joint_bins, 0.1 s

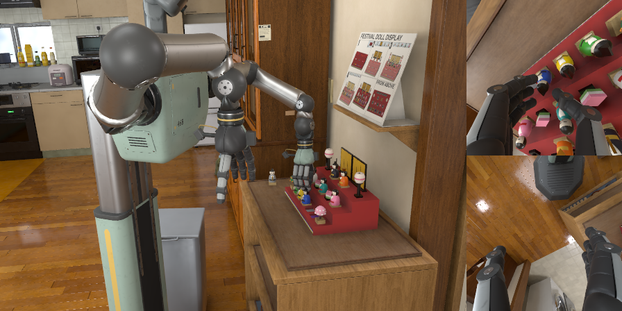R joints 121 48 -95 144 -84 27 97, 337 -185 369, 0 0 -100, 0 100 0, 126, tips 0 -75 145, 23 74 147, 0 74 147, -23 74 147. L joints 78 88 -102 111 -62 -4 5, 383 463 123, 7 -12 -99, 26 96 -9, 29, tips 0 22 145, 23 -19 146, 0 -25 147, -23 -19 146. Torso joints 781. Base. Camera 675 -1021 727, -35 88 -30, 93 36 -4

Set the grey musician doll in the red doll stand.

128 128 128 128 128 128 128 255 128 128 128 128 128 128 128 128 128 128 128 128 129 139 131 132 124 129 138 62 128 128 128 128 128 128 128 129 128 128 128 128 128 128 128 128
